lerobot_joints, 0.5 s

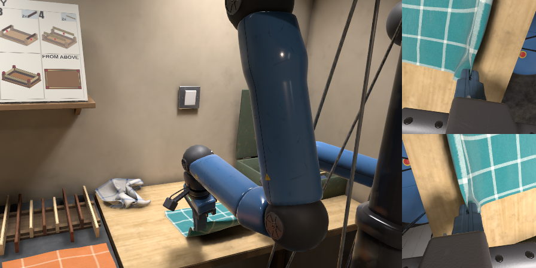R joints -38 -21 120 0 -81 -53, 310 -38 67, 24 18 -95, 97 -1 24, 3. L joints 3 -29 125 13 -81 -93, 311 179 66, 25 -20 -95, -97 -3 -25, 3. Torso joints 755. Base. Camera -424 577 549, 85 -45 -26, -45 -89 5
{"right_j1.pos": -37.9, "right_j2.pos": -21.1, "right_j3.pos": 120.0, "right_j4.pos": -0.4, "right_j5.pos": -81.5, "right_j6.pos": -52.6, "right_grip.pos": 3, "left_j1.pos": 2.8, "left_j2.pos": -29.2, "left_j3.pos": 124.5, "left_j4.pos": 12.5, "left_j5.pos": -81.3, "left_j6.pos": -93.1, "left_grip.pos": 3, "t1.pos": 755.3, "forward.pos": 0.0, "left.pos": 0.0, "turn_left.pos": 0.0}

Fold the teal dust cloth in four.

{"right_j1.pos": -38.8, "right_j2.pos": -21.8, "right_j3.pos": 119.6, "right_j4.pos": 0.3, "right_j5.pos": -81.4, "right_j6.pos": -51.5, "right_grip.pos": 3, "left_j1.pos": 2.7, "left_j2.pos": -30.0, "left_j3.pos": 124.1, "left_j4.pos": 12.2, "left_j5.pos": -81.6, "left_j6.pos": -92.9, "left_grip.pos": 3, "t1.pos": 755.3, "forward.pos": 0.0, "left.pos": 0.1, "turn_left.pos": 0.0}
